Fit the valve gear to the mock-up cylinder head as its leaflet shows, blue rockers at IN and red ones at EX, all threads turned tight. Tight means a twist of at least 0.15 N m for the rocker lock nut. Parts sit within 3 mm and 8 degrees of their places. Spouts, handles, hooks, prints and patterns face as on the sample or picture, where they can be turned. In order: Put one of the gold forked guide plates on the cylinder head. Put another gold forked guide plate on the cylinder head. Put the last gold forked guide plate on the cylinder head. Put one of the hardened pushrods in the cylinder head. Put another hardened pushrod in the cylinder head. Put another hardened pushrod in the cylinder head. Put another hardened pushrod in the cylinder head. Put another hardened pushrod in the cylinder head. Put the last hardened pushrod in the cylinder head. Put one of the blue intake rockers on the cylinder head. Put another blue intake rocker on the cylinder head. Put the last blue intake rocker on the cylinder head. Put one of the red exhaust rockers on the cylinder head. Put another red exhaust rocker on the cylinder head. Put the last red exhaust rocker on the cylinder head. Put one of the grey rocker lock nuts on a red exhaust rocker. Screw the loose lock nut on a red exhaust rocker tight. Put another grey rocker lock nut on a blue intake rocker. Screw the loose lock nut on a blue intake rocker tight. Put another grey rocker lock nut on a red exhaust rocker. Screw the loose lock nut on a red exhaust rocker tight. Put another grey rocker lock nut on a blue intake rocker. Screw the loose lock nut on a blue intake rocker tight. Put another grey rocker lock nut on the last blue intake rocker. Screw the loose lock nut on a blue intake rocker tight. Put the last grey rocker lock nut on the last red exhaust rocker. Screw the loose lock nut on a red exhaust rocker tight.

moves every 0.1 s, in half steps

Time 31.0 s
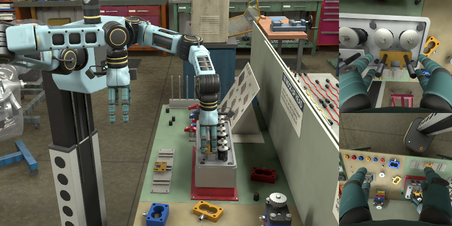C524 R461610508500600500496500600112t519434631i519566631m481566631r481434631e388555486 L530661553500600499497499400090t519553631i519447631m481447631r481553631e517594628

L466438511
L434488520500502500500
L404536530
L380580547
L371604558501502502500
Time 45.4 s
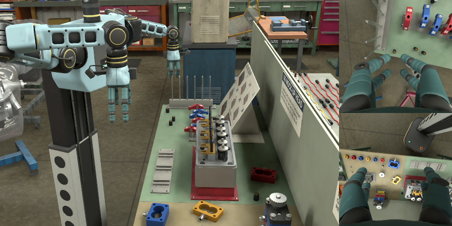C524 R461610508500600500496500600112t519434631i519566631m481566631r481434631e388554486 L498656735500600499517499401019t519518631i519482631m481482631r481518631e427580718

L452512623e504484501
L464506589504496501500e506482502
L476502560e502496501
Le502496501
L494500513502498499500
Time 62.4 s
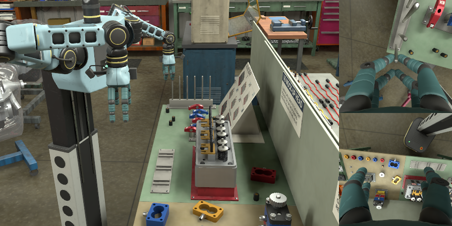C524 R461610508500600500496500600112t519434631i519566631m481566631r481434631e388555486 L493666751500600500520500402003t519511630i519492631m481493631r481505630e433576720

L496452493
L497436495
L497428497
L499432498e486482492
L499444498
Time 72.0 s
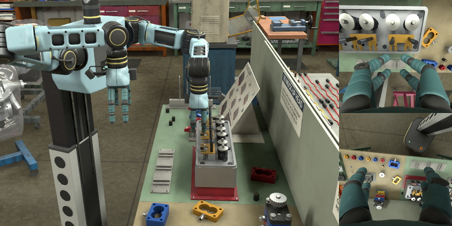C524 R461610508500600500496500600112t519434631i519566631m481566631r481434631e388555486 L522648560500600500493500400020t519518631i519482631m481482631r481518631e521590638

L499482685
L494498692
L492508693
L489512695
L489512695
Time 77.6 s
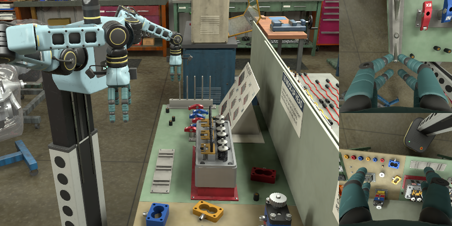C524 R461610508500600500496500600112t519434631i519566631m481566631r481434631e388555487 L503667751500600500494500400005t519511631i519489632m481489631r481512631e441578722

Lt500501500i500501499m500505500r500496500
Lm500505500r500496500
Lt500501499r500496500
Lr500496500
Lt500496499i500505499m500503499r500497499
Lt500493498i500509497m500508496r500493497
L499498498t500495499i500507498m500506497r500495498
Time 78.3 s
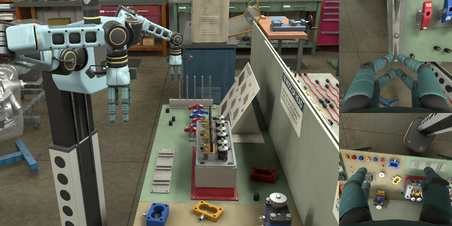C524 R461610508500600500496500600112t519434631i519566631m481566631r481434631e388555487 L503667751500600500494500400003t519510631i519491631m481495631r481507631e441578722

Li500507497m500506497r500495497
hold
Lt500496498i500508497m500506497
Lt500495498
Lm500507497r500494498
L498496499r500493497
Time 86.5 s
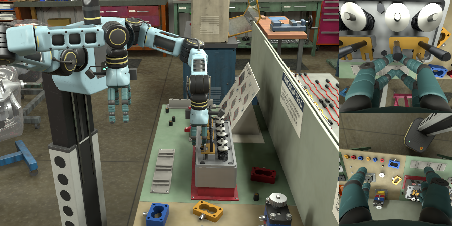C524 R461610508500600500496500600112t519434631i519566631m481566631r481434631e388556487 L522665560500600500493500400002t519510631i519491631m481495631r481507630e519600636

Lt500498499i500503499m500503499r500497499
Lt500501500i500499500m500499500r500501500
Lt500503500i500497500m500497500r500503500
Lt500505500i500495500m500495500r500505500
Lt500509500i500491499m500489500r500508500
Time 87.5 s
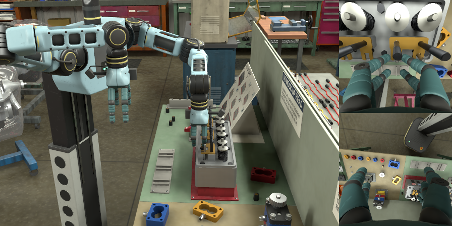C524 R461610508500600500496500600112t519434631i519566631m481566631r481434631e388556487 L522665560500600500493500400020t519518631i519482631m481482631r481518631e519600636

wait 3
L499486504
L498472506
L498448514
L498434529
L496438565
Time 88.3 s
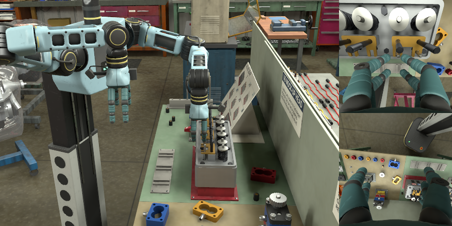C524 R461610508500600500496500600112t519434631i519566631m481566631r481434631e388556487 L522659561500600500494500400020t519518631i519482631m481482631r481518631e520597638

L492452606
L491474647
L489488674
L487498688
L486502692
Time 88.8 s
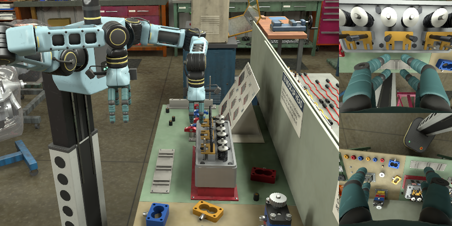C524 R461610508500600500496500600112t519434631i519566631m481566631r481434631e388556487 L521653588501600499494499400020t519518631i519482631m481482631r481518631e522594665

L486506694
L486506694
L486506694
L486506694
L486504692
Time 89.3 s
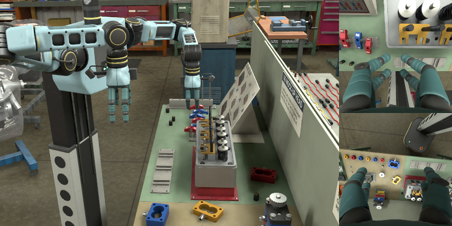C524 R461610508500600500496500600112t519434631i519566631m481566631r481434631e388556486 L520654625501600499494499400020t519518631i519482631m481482631r481518631e505590701

L486504692
L486504692
L486506692
L486504692e329444550
L486504692e342450529
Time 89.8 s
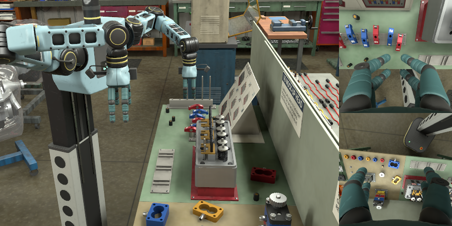C524 R461610508500600500496500600112t519434631i519566631m481566631r481434631e388555487 L518655663500600499493499400020t519518631i519482631m481482631r481518631e472578721

L486504692e357462513
L486506692e377468502
L486504694e400476494
L486504694e426480491
L486504694e446490493
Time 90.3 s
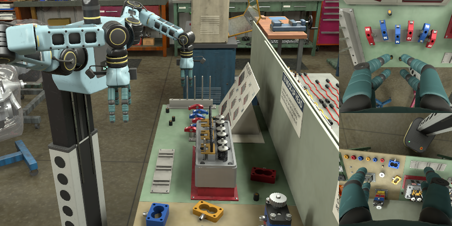C524 R461610508500600500496500600112t519434631i519566631m481566631r481434631e388555487 L516656701500600499493499400020t519518631i519482631m481482631r481518631e448572722

L486504692e468500495
L487504688e484508499
L489504682e501514502
L488504663e515514504
L492504637e519520506
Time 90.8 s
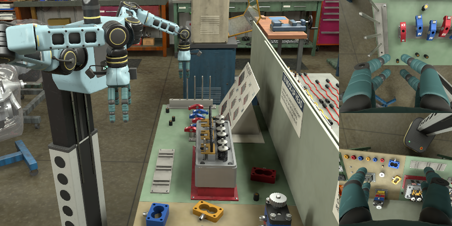C524 R461610508500600500496500600112t519434631i519566631m481566631r481434631e388555486 L514657737500600499494499400020t519518631i519482631m481482631r481518631e444573722

L493502598e520512504
L496500563e514508502
L497500532e510502501
Le504502501
hold
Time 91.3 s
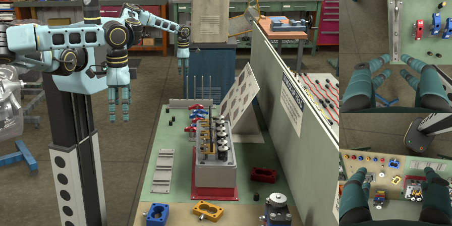C524 R461610508500600500496500600112t519434631i519566631m481566631r481434631e388556487 L513657751500600499493499400020t519518631i519482631m481482631r481518631e447575723

hold
L498500501
hold
hold
L499508498
L499518498
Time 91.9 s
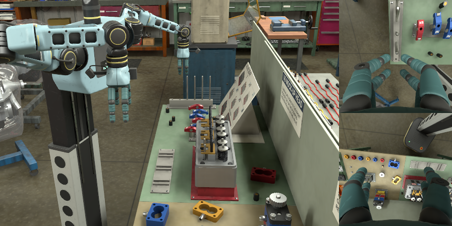C524 R461610508500600500496500600112t519434631i519566631m481566631r481434631e388555487 L513658751500600500493500400020t519518631i519482631m481482631r481518631e447575723

L499536496
L501546498
L499546498
L499536498
L499522498
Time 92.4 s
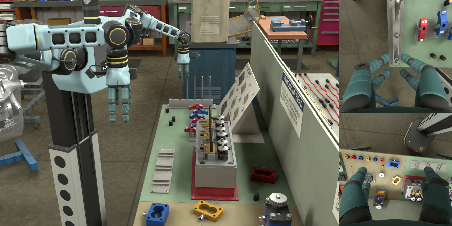C524 R461610508500600500496500600112t519434631i519566631m481566631r481434631e388555487 L513666751500600500493500400020t519518631i519482631m481482631r481518631e450577723

hold
L498502499
hold
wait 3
L497498495
hold
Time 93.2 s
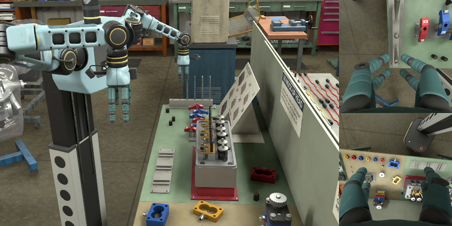C524 R461610508500600500496500600112t519434631i519566631m481566631r481434631e388555487 L513667750500600500493500400020t519518631i519482631m481482631r481518631e451577723

hold
hold
hold
Lt500495500i500505500m500505500r500496500
hold
Lt500495500i500505500m500505500r500496500
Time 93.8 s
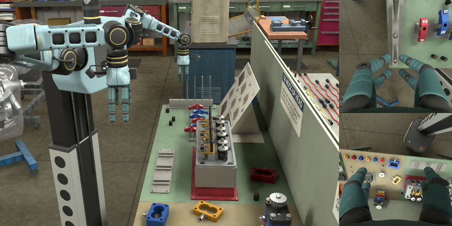C524 R461610508500600500496500600112t519434631i519566631m481566631r481434631e388555487 L513667750500600500493500400012t519514631i519486631m481486631r481515631e450577723

Lt500495500i500505500m500505500r500496500
Lt500495500i500505500m500505500r500496500
Lt500495500i500505500m500505500r500496500
Lt500499500i500501500m500505500r500496501
Lm500505500r500496500
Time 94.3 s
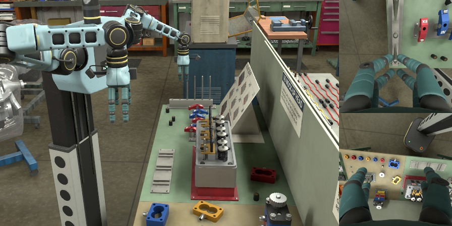C524 R461610508500600500496500600112t519434631i519566631m481566631r481434631e388555487 L513667750500600500493500400005t519510632i519489632m481492631r481509631e450577723

Lt500501499m500504500r500495500
Lt500497499i500504498m500501499r500499499
Lt500494498i500509497m500505497r500494497
Li500508497r500495497
hold
Li500508497r500495498
Lm500505498
Lt500495498
hold
Li500509497m500506498r500494498
Li500509496m500506497
L498486499t500494498
L498470499i500510496r500493497
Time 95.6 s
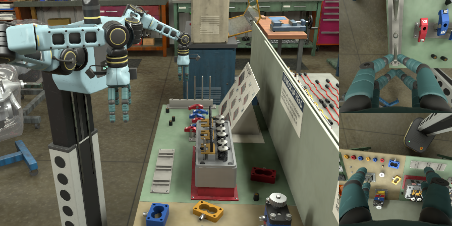C524 R461610508500600500496500600112t519434631i519566631m481566631r481434631e388555487 L513667750500600500493500400003t519509631i519490631m481495630r481507631e450577723

L498446499m500507497e482488497
L499426498e476484495
L499422498t500493497i500511495r500492496e476484495
L499430498t500492497i500512495m500509496r500491496e482486497
L498454499t500491496i500513494m500510495r500490495
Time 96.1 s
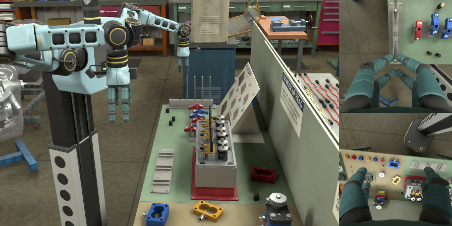C524 R461610508500600500496500600112t519434631i519566631m481566631r481434631e388555487 L513654750500600500493500400003t519509631i519490631m481495630r481507630e446574722

L498476499i500514494m500511495r500489495
hold
hold
hold
L499492481
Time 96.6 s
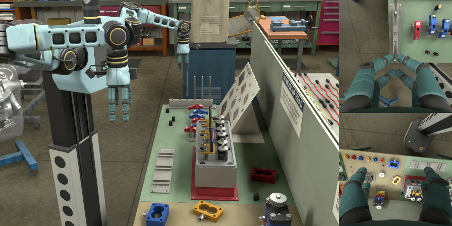C524 R461610508500600500496500600112t519434631i519566631m481566631r481434631e388555486 L513652750500600500493500400002t519509631i519490631m481495630r481507630e445574722

L500486456
L504476414
L507468375e475482493
L508462344e479480492
L508458328e487486494
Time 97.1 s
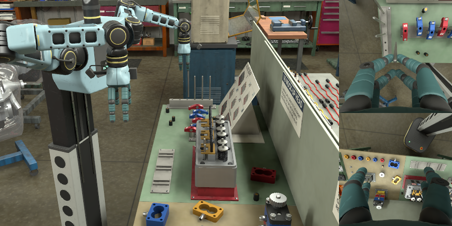C524 R461610508500600500496500600112t519434631i519566631m481566631r481434631e388555487 L514647733500600501493501400002t519509631i519490631m481495630r481507630e442570721

L509458319499500502500e501486498
L510458315e522490502
L510458315e535498508
L510458315e557508510
L508456315e580516511
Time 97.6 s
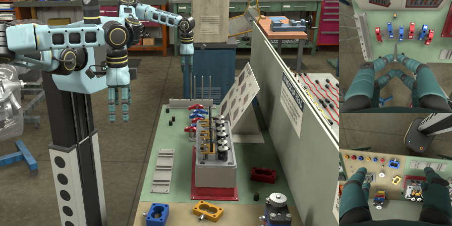C524 R461610508500600500496500600112t519434631i519566631m481566631r481434631e388555487 L517639698500600501494501400002t519509631i519490631m481495630r481507630e446569721

L508456315e605526510
L508456315
L510458315
L510458315
L510458315
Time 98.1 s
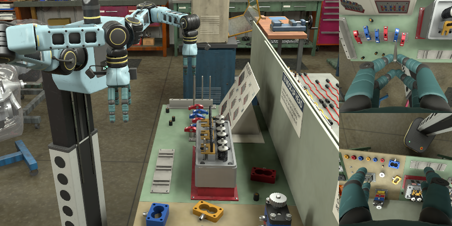C524 R461610508500600500496500600112t519434631i519566631m481566631r481434631e388555487 L519631661499600501493501400002t519509631i519490631m481495630r481507630e472575721

L508456315
L508458313
L508462313e675554349
L508470313e649536331
L506480312e622506325
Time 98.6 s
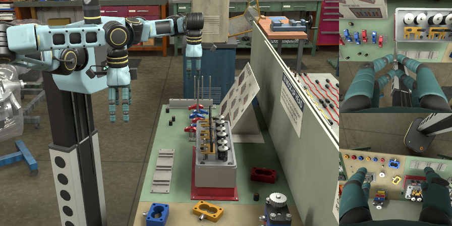C524 R462610508500600500496500600112t519434631i519566631m481566631r481434631e388555487 L521623625499600501494501400002t519509631i519490631m481495630r481507630e509587697

L506490312e594478325
L507496317e570472324
L507498325e547474330
L508500344e527484348
L507500369e513486375
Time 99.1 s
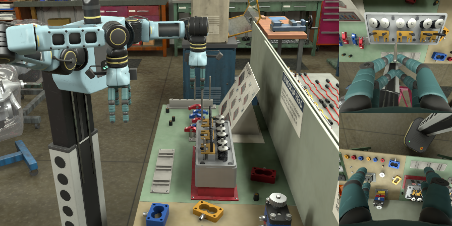C524 R461610508500600500496500600112t519434631i519566631m481566631r481434631e388555486 L523622588499600502494502400002t519509631i519490631m481495630r481507630e523584662

L504500406e503492409
L503500440
hold
hold
L502500501
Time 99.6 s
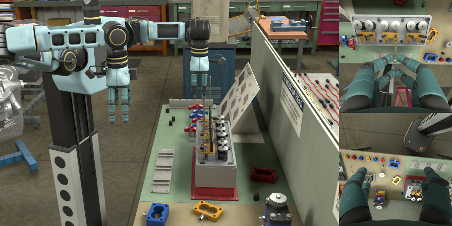C524 R461610508500600500496500600112t519434631i519566631m481566631r481434631e388556487 L523622575499600501494501400002t519509631i519490631m481495630r481507630e524583650

hold
hold
hold
hold
hold
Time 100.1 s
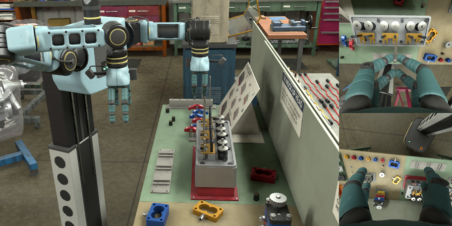C524 R461610508500600500496500600112t519434631i519566631m481566631r481434631e388556486 L523622575499600500494500400002t519509631i519490631m481495630r481507630e524583650

L498498508
hold
hold
hold
hold
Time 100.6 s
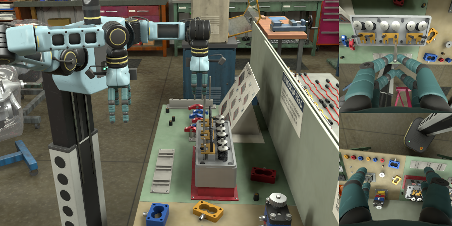C524 R461610508500600500496500600112t519434631i519566631m481566631r481434631e388556486 L523622576499600500493500400002t519509631i519490631m481495630r481507630e524583650

L501504504
L501510504
L502524507
L500538506
L500550506
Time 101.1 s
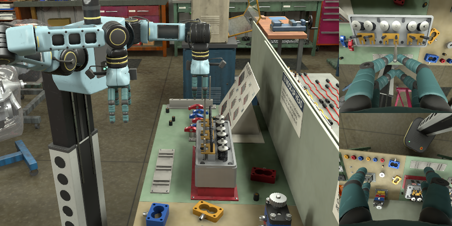C524 R461610508500600500496500600112t519434631i519566631m481566631r481434631e388556486 L524626576499600500494500400002t519509631i519490631m481495630r481507630e524584651

L499560504
L499568504
L498576501
L496588501
L496602499
